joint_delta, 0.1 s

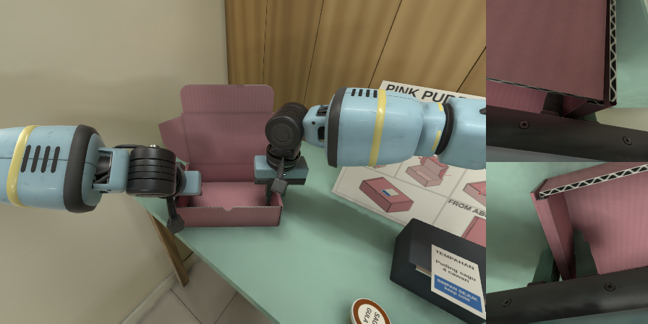R joints 136 20 -108 85 102 -75 61, 574 -79 23, 5 3 -100, -1 100 3, 17. L joints 136 35 -112 112 56 -68 89, 597 145 30, 60 1 -80, -2 100 0, 9. Torso joints 315. Base. Head 0 38. Camera 228 0 408, 79 0 -61, 0 -100 0

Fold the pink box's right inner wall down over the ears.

R494511506504504510493503 L498503500503493503505491 B500500500
